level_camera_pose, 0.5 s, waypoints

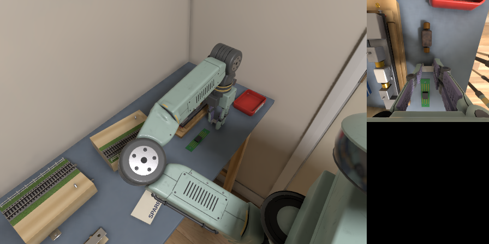R 119 610 569, 0 100 0, 79 0 -62, 26. Base. Camera 636, 1 74 67, 100 -1 0
R530652392500600500579500438026 B500500500

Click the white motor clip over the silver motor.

R530649392500600500579500439017
